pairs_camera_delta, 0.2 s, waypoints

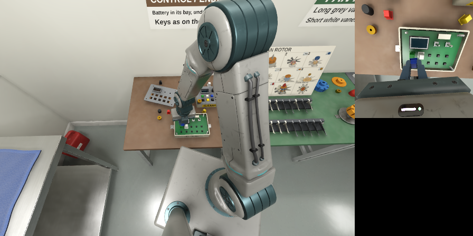R 28 24 774, 0 47 88, 99 -14 8, 15. Base. Camera 785, 0 -47 -88

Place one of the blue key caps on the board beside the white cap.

position x=+39 y=-2 z=+8 rotation rx=+0.0 ry=+2.6 rz=+4.8 grip=-4 | base forward=+0 left=+0 turn_left=+0.0
